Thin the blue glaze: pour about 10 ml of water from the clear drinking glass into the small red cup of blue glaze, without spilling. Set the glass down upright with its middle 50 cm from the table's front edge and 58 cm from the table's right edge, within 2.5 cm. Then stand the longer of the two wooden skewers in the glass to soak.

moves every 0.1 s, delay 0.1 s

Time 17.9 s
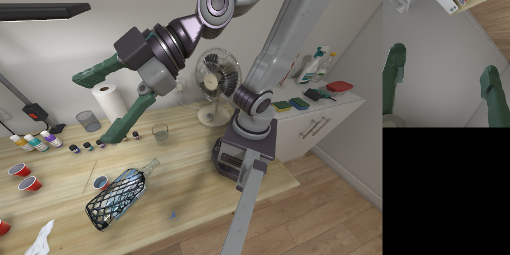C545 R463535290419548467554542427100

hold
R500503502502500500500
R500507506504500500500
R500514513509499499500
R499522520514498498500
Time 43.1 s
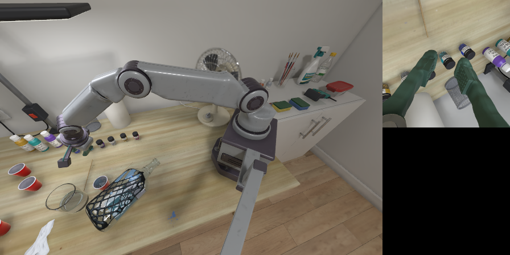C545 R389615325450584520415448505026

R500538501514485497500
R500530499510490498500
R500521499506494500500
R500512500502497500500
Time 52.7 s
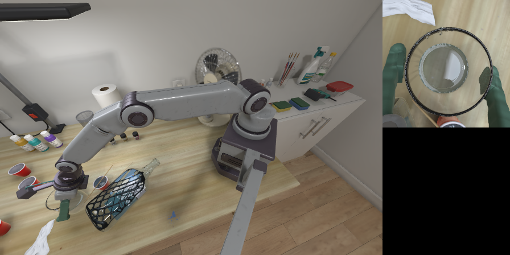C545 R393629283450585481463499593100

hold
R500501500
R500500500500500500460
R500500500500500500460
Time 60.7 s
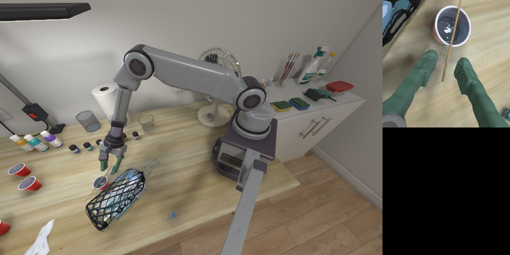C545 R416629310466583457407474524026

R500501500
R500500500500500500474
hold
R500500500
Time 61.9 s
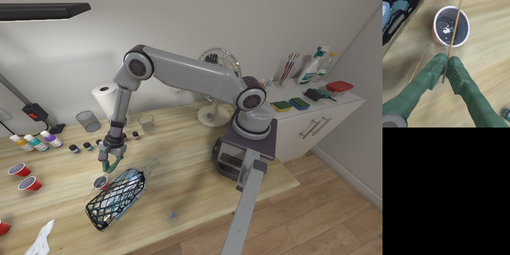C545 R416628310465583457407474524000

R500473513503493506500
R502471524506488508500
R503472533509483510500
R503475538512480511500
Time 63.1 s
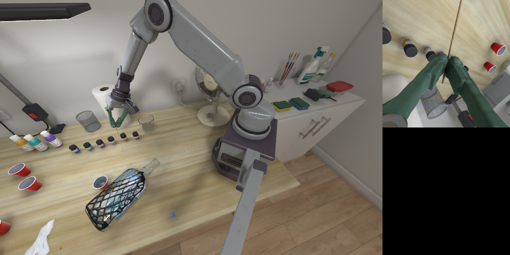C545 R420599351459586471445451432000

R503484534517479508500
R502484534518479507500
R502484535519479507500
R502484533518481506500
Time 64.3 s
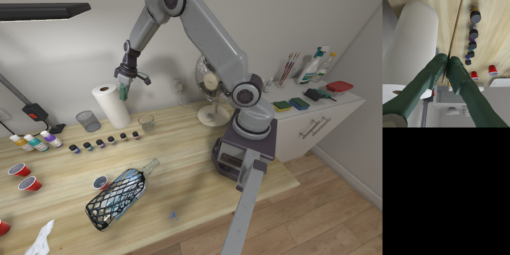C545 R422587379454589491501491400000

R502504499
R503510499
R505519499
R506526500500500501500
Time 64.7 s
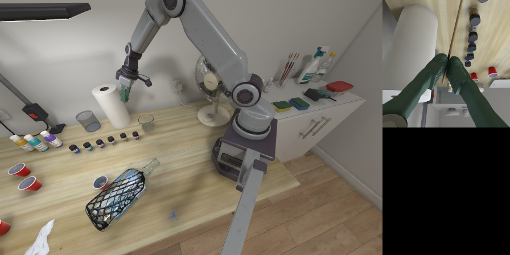C545 R423592379454589491501490400000

R508532499
R509534499
R508530500500500501500
R507524500
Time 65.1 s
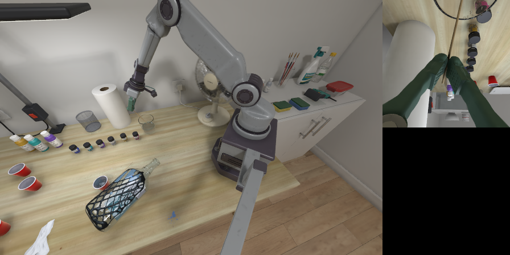C545 R426604379453588491501490400000

R505517500
R503511499
R501506499
R501503499
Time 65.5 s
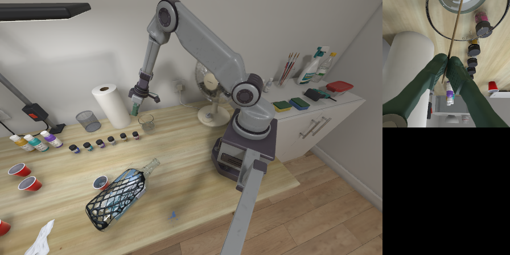C545 R428611379453588491501490400000

hold
R500500500
hold
hold
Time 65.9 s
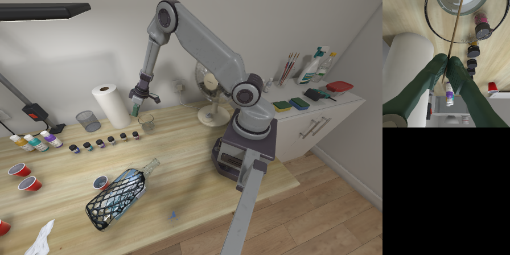C545 R428611378453588491502490400000

R500500500500500500524
hold
hold
hold
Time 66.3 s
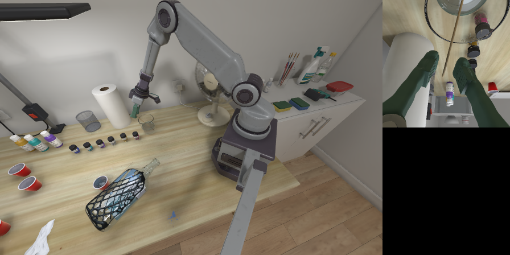C545 R428611378453588491502490400030

hold
hold
R500499500
R500497500
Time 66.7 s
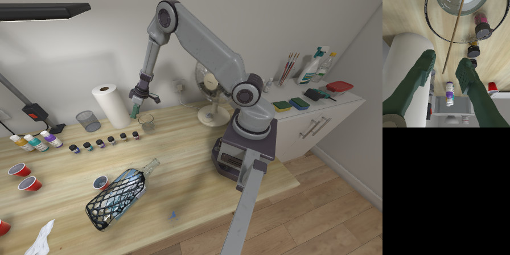C545 R428611378453588491501490400030

R501493501500500500540
R502487501500500500540
R503476502500500500540
R504464503500500500540
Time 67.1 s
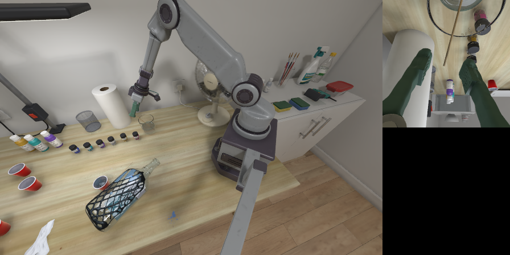C545 R429606379453588491502490400049

R505457503500500500540
R505456503500500500521
R504464503
R503476502
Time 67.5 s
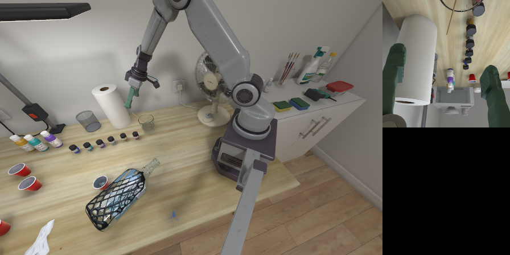C545 R431587380453588491502491400100

R502487501
hold
hold
hold
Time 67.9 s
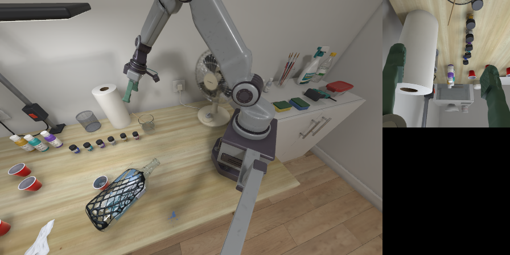C545 R432584380453588491502490400100

hold
hold
hold
hold
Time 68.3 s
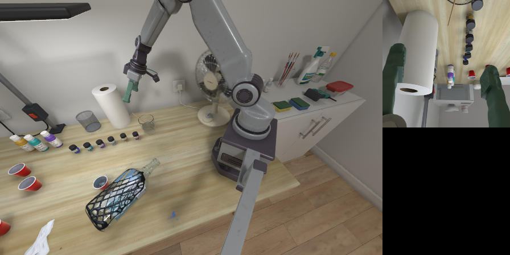C545 R432584380453588491502490400100

hold
hold
hold
hold
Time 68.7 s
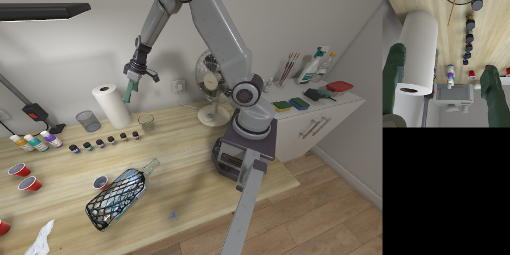C545 R432584380453588491502490400100

hold
hold
hold
hold
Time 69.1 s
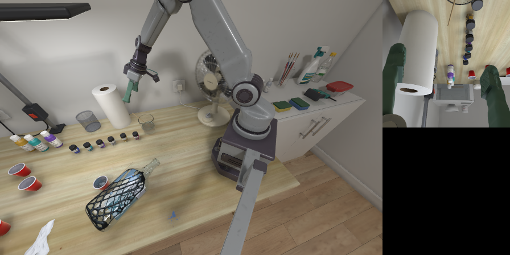C545 R432584380453588491502490400100

hold
hold
hold
hold
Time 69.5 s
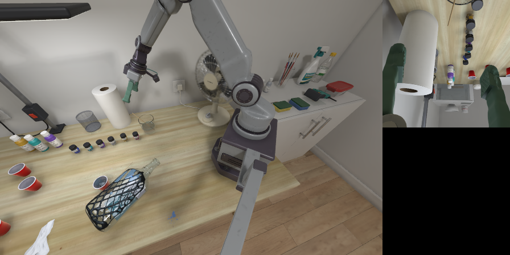C545 R432584380453588491502490400100

done
